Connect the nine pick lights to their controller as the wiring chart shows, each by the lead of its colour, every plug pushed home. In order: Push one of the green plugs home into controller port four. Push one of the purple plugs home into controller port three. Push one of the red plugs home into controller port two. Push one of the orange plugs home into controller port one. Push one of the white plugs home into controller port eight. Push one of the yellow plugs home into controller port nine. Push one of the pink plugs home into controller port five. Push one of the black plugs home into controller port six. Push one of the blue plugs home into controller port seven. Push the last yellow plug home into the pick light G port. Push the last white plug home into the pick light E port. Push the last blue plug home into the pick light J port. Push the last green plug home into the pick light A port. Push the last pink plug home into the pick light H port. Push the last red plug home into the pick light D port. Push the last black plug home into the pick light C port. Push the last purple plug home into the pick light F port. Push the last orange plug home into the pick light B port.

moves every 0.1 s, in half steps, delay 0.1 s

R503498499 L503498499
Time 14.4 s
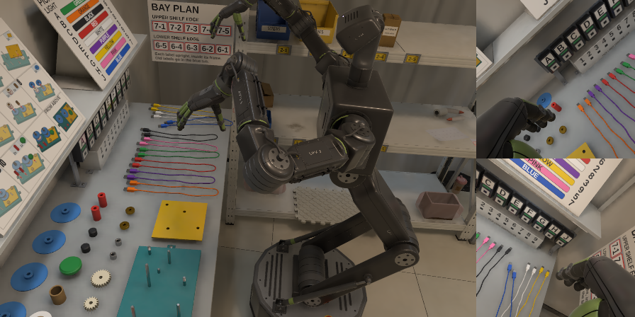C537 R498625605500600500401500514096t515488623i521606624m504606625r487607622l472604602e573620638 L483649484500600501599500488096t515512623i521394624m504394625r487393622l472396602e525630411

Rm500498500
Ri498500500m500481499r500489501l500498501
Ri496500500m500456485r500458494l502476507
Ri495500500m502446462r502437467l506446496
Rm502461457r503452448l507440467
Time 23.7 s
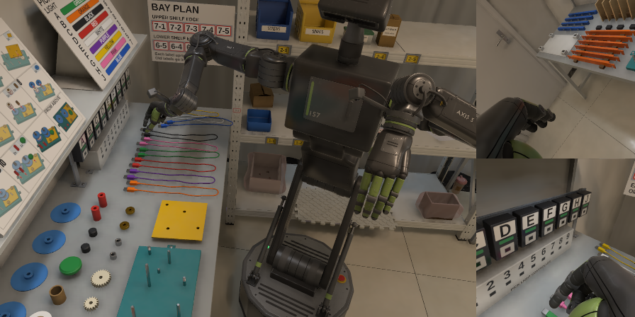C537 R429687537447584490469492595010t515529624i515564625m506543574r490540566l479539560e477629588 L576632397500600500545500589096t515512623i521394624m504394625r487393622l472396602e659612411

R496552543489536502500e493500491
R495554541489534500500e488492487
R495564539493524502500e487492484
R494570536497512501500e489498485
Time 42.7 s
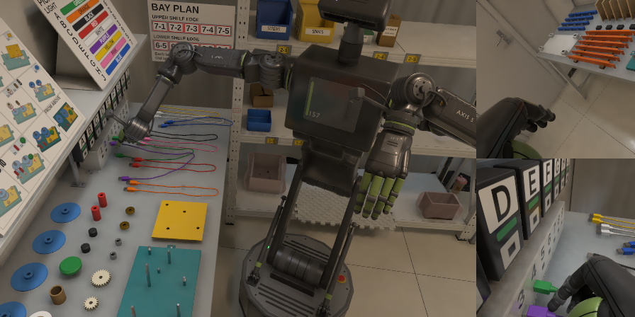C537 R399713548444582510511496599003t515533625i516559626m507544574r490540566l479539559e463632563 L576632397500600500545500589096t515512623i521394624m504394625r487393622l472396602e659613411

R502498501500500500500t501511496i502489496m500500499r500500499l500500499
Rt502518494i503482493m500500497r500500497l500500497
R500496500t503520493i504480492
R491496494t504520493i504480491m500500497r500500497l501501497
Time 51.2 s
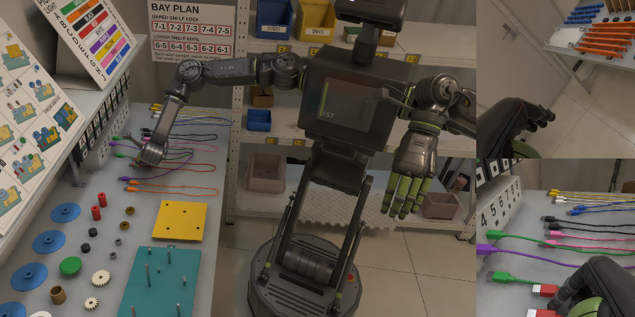C537 R420721527445582516527500596003t516533625i516558626m506544574r490540566l479539560e469640546 L589632397500600500543500590096t515512623i521394624m504394625r487393622l472396602e672612414

R501500503t501527489i504475488m500500497r500500497l501500497
R501498503i504475488m500500497r500500497
Rm500500497r500500497l501500498
Rm500500497r500500497l500500498
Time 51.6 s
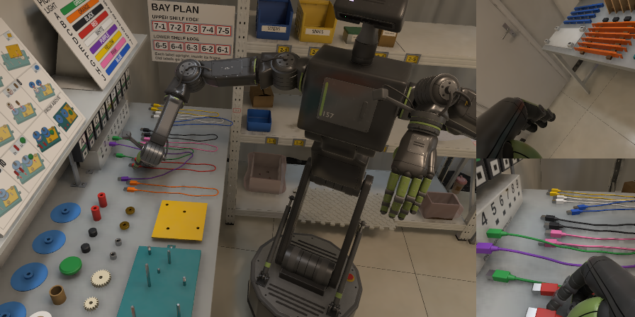C537 R420721526445582516527500596001t517534624i517557625m506544570r490540563l479539557e469640546 L589632397500600501543500590096t515512623i521394624m504394625r487393622l472396602e672613414

Rm500500497r500500497l500500498
hold
R503494503m500500497r500501497l500501498
R507474503500498500500
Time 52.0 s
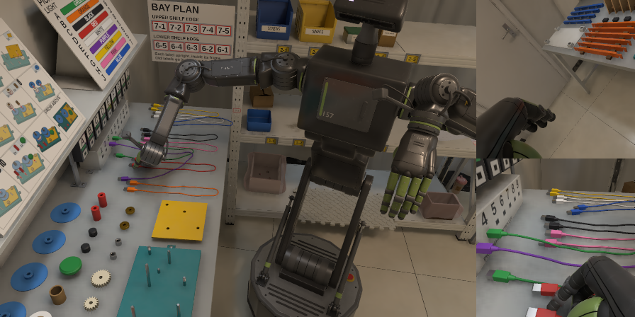C537 R420721526445582516527500596001t517534624i516557625m506544567r491540559l479540554e469640546 L589632397500600500543500590096t515512623i521394624m504394625r487393622l472396602e672612414

R509452504500496500500t502523491i504478490m500500497l500501498
R497436514500494500500t500515495i502486495m500501498r499501499l500501498
R478436528502492501500t500512496i502489496m500501498r499501499
R454460540502492501500l500501499
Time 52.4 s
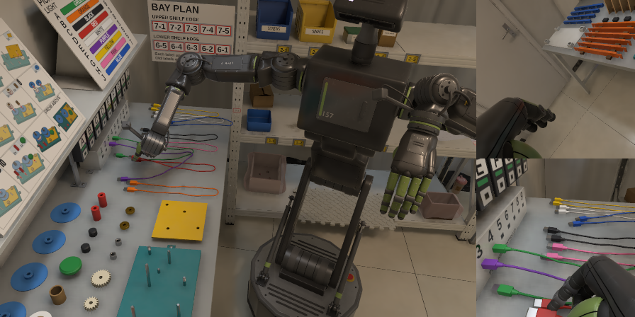C537 R419711529445582514524499597002t516534624i516557626m507545563r490541557l478541551e470636552 L589632398500600501543500590096t515512623i521394624m504394625r487393622l472396602e672612414

R439490545500492500500r500502499
R436510537501494498500
R441518524500494500500t501514495i503485494e494508478
R454518512500494500500t501517494i503482493e495506474
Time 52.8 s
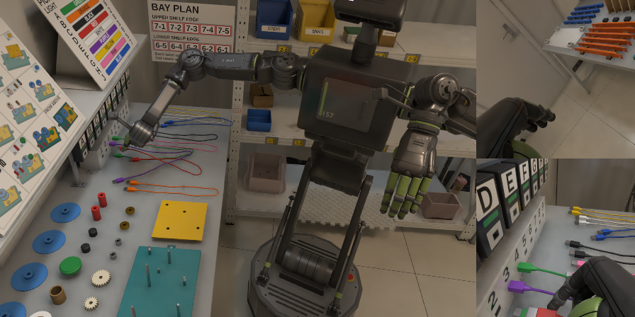C537 R406710537445583512519498598002t516534624i516558626m507545563r490543556l478542551e470634556 L589632398500600500543500590096t515512623i521394624m504394625r487393622l472396602e672612414

R468510505t501520493i503480492
R487504501t502523491i504478490
Rt502521493i504480492
Rt500512496i502488495
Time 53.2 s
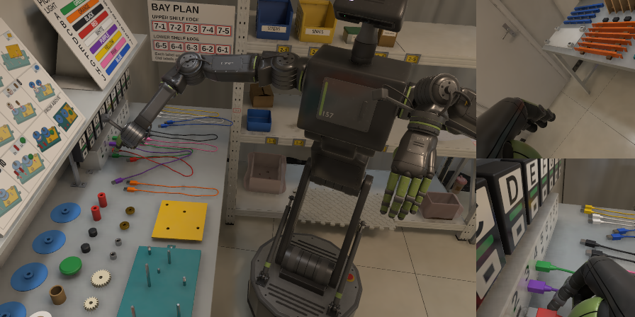C537 R400713538445583511517498599002t516534624i516557625m507545562r490543556l478542551e469635551 L589632397500600501543500590096t515512623i521394624m504394625r487393622l472396602e672612414

Ri500488496
Rt501511496
Rt503512497
R502496501
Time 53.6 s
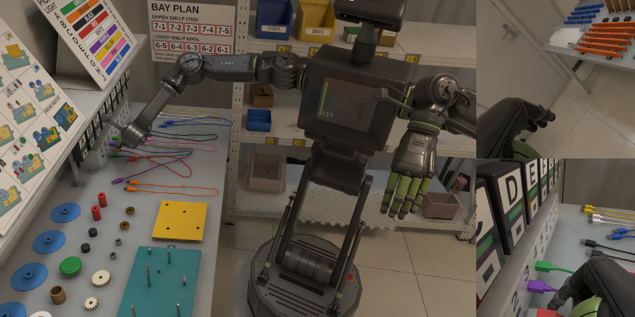C537 R400713538445583511517499599002t515534624i516558626m507545562r490543556l478542551e469635551 L589632398500600500543500590096t515512623i521394624m504394625r487393622l472396602e672612414

hold
hold
hold
R498498499506494500500t500512496
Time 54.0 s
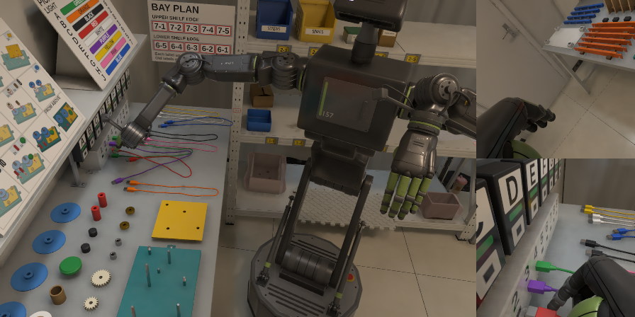C537 R400713538445583511517499599002t517534624i516558626m507545562r490543556l478542551e469635551 L589632398500600500543500590096t515512623i521394624m504394625r487393622l472396602e672612414

R497498497511490498500
R496496499510494497500
R496496500
hold
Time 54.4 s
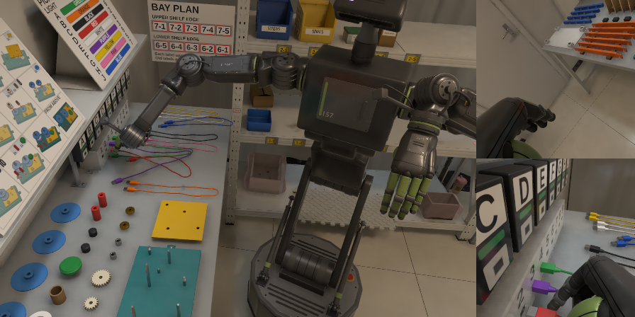C537 R399713538445583513512492599002t517534624i516558626m507545562r490543556l478542551e469636549 L589632397500600500543500590096t515512623i521394624m504394625r487393622l472396602e672612414

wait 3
R502496501
hold
R504496501
hold
Rt499511496i502487495
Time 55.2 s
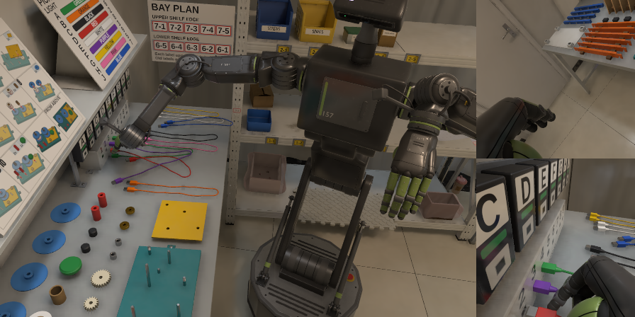C537 R399713537445583513512492599002t517534624i516558626m507545562r490543556l478542551e469636549 L589632397500600500543500590096t515512623i521394624m504394625r487393622l472396602e672612414

R502496501
hold
R498496499499500502500
R496496500
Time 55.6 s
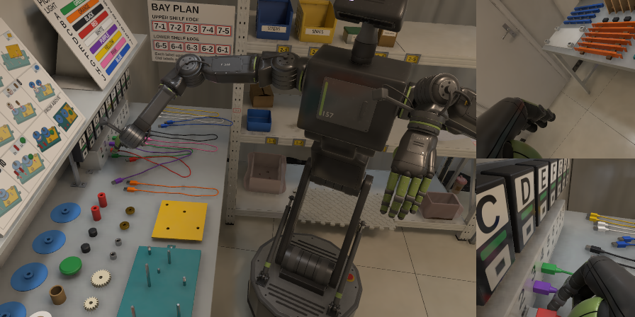C537 R399713538445583513512492599003t516533624i516557625m507545562r490543556l478542551e469636549 L589632398500600500543500590096t515512623i521394624m504394625r487393622l472396602e672612414

R496498500
R493498502500498500500
R491496501
R489496502
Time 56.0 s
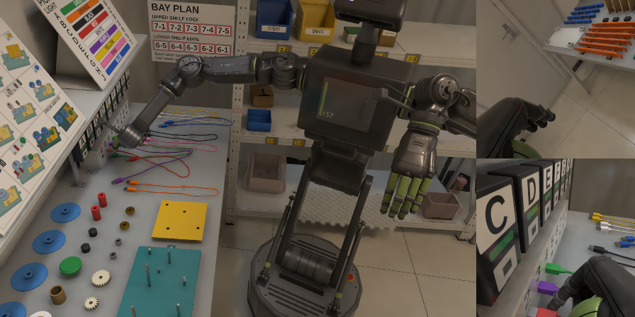C537 R397713538445582513512492599003t516534624i516558625m507545562r490543556l478542551e469637548 L589632398500600500543500590096t515512623i521394624m504394625r487393622l472396602e672612414

Rt502514495i503485494
Rt503517495i503482493
Rt504519494i504479492
Rt504521492i504477490
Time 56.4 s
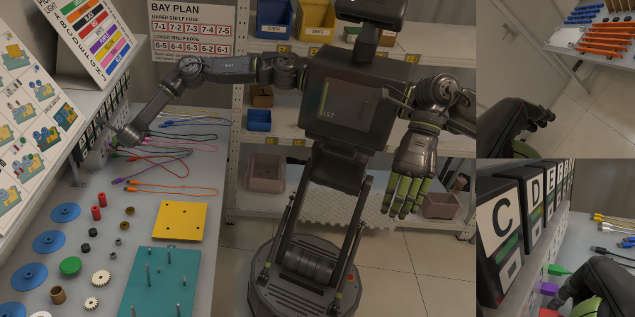C537 R396713538445582513512493599002t514535624i516558625m507545562r490543556l478542551e469637547 L589632397500600500543500590096t515512623i521394624m504394625r487393622l472396602e672612414

Rt504523491i503473488
Rt504523490i500472486
R496498499t505523490
R497498497t507523490
